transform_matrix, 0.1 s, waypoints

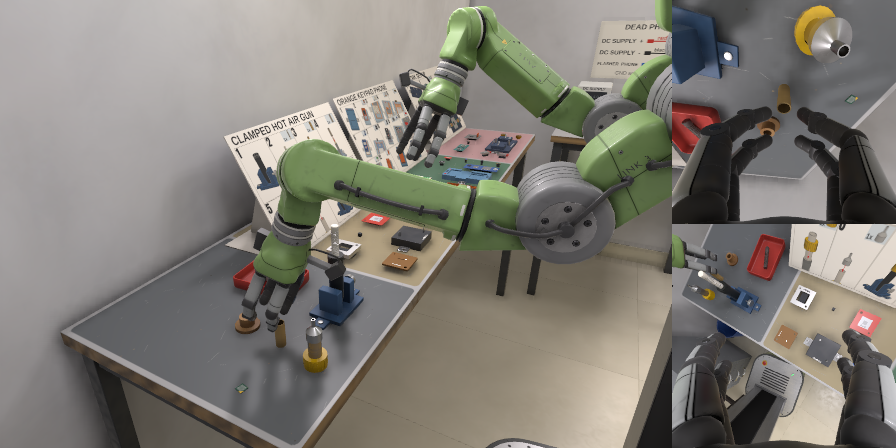R 431 -137 231, 32 32 -89, 35 -92 -21, 126, tips 18 -74 147, 18 74 147, -18 74 147, -18 -74 147. L 582 223 65, 33 2 -95, -4 100 0, 27, tips 19 22 147, 18 -21 146, -18 -21 146, -18 21 146. Base. Camera 262 742 492, 33 -85 -42, -94 -35 -3
right matrix: 0.881 0.345 0.323 0.431 0.239 -0.915 0.325 -0.137 0.408 -0.209 -0.889 0.231; gripper: 0.126; thumb: 0.018 -0.074 0.147; index: 0.018 0.074 0.147; middle: -0.018 0.074 0.147; ring: -0.018 -0.074 0.147
left matrix: -0.944 -0.044 0.326 0.582 -0.041 0.999 0.017 0.223 -0.327 0.003 -0.945 0.065; gripper: 0.027; thumb: 0.019 0.022 0.147; index: 0.018 -0.021 0.146; middle: -0.018 -0.021 0.146; ring: -0.018 0.021 0.146
base: 0.000 0.000 0.000

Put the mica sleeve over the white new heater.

right matrix: 0.881 0.345 0.324 0.430 0.239 -0.915 0.325 -0.137 0.409 -0.209 -0.888 0.231
left matrix: -0.944 -0.045 0.328 0.581 -0.042 0.999 0.016 0.222 -0.328 0.002 -0.945 0.044; gripper: 0.028
base: -0.001 0.000 0.000
